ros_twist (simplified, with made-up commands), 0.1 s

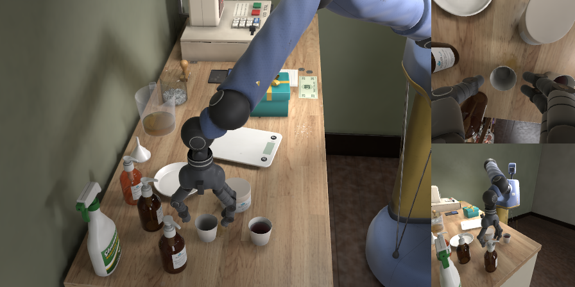R 691 -957 76, 0 0 -100, 0 100 0, 77, tips 0 -51 177, 15 49 178, -15 49 178. Camera 1553 -844 973, -79 -7 -61, -5 100 -5

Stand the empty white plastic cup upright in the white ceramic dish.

twist: {linear: {x: 0.000, y: -0.002, z: -0.068}, angular: {x: 0.00, y: 0.00, z: 0.00}}
gripper: {position: 0.070}
thumb: {thumb_x: 0.000, thumb_y: 0.000, thumb_z: 0.000}
index: {index_x: 0.000, index_y: 0.000, index_z: 0.000}
middle: {middle_x: 0.000, middle_y: 0.000, middle_z: 0.000}
